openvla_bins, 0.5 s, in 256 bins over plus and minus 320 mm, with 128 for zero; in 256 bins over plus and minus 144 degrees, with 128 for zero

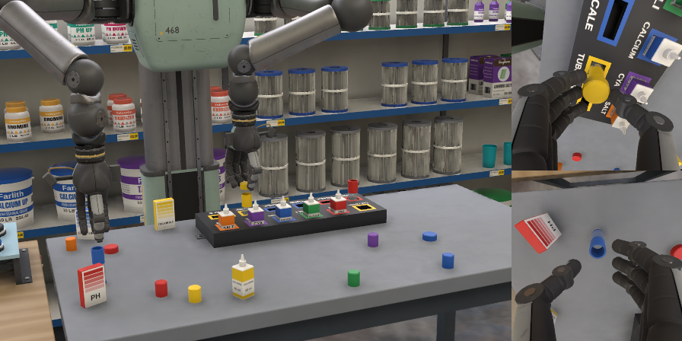R -328 122 1499, 3 97 25, -34 -22 91, 38, tips 0 -29 145, 23 27 146, 0 27 147, -23 27 147. L -26 28 1835, 2 97 25, 56 20 -81, 29, tips 0 23 145, 23 -21 146, 0 -24 147, -23 -18 146. Base. Camera 608, -3 -97 -25

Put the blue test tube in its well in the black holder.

128 144 132 128 128 128 76 128 128 128 128 128 128 128 128 128 128 128 128 128 135 129 128 128 128 29 128 128 128 128 128 128 128 128 128 128 128 128 128 128 128
